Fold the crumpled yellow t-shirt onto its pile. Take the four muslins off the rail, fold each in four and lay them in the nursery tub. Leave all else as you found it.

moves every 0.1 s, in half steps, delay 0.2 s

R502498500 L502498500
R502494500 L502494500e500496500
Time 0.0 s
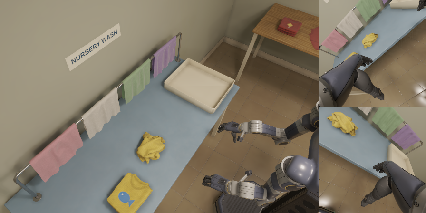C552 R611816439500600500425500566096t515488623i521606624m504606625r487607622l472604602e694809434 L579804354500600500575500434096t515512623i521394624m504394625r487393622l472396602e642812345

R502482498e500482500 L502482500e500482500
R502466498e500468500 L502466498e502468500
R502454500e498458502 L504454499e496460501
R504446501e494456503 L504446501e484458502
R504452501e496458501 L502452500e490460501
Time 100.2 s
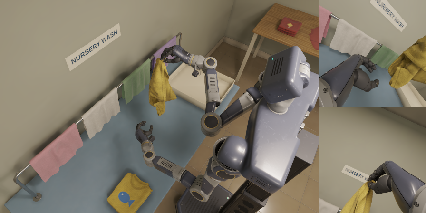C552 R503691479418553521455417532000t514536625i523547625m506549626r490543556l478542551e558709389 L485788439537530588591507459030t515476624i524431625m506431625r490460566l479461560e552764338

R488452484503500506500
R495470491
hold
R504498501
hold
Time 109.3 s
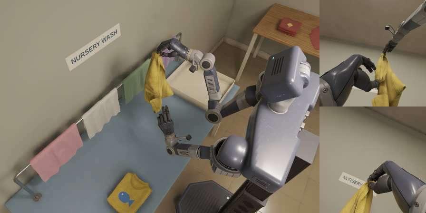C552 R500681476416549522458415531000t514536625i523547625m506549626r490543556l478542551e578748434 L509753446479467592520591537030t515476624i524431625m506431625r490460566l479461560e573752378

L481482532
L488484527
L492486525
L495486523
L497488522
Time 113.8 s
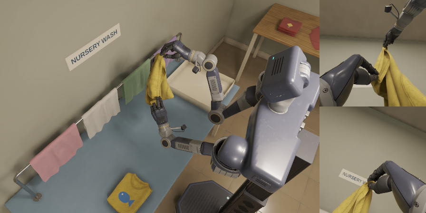C552 R505688480417551522457416532000t514536625i523547625m506549626r490543556l478542551e584753435 L499742449473494596519597512000t515460625i524452625m508449626r491459558l479459552e582752375

R518538513498500498500 L479472463473490494500
R520538513501500496500 L478468467473488490500r500499499
R523540511501498496500 L478464471474486486500r500498499e507512465
R523544509498498498500 L475460474474486486500
R521546507498500498500 L473456476474484486500
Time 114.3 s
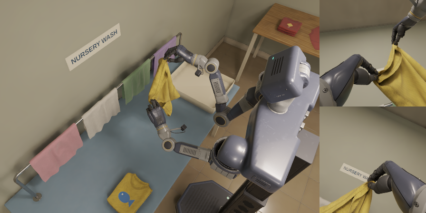C552 R510699484418553521454417532000t514536625i523547625m506549626r490543556l478542551e593758434 L492735440464523590527595487000t515460625i524452625m508449627r490458556l478458551e587755364

R519546507 L472454480478484487500
R519546507498500498500 L472452484478486487500e490480557
R519550509499498496500 L469452490476486487500e494452604
R521554509 L465450493476484485500
R517540506500500498500 L473460494481488489500
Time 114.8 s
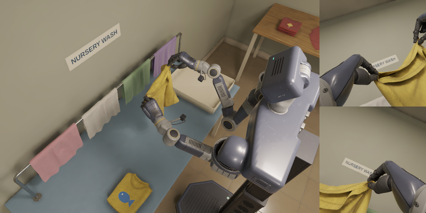C552 R515713487419556520452419533000t514536625i523547625m506549626r490543556l478542551e605762430 L483723435457548577541586470000t516459625i524452625m508449627r490457556l478458551e583752373

R508516499 L487482492491494495500t501479492
hold
hold
hold
hold
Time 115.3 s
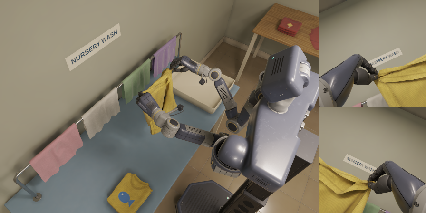C552 R518718488420556520451419533000t514536625i523547625m506549626r490543556l478542551e610763428 L479718434456556570548581465000t516459625i524452625m508449627r490457556l478458551e581744385

hold
L504500501
R500498498
hold
hold
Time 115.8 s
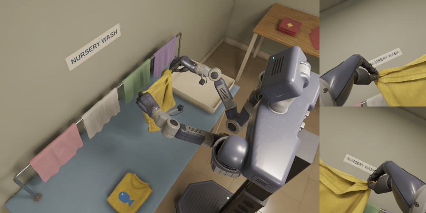C552 R517718488420556520451419533000t514536625i523547625m506549626r490543556l478542551e609763428 L480718435456556570548581465000t516459625i524452625m508449627r490457556l478458551e582744385

hold
hold
hold
hold
hold
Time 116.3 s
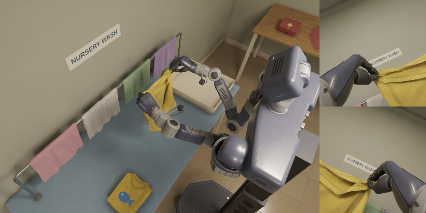C552 R517718488420556520451419533000t514536625i523547625m506549626r490543556l478542551e609763428 L480718434456556570548581465000t516459625i524452625m508449627r490457556l478458551e582745385

hold
hold
hold
hold
hold
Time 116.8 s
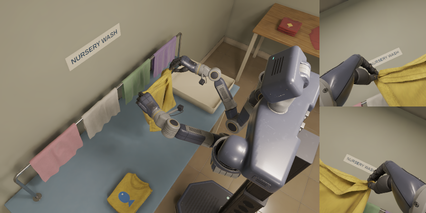C552 R517718488420556520451419533000t514536625i523547625m506549626r490543556l478542551e609763428 L480718434456556570548581465000t516459625i524452625m508449627r490457556l478458551e582745385

hold
hold
hold
hold
hold
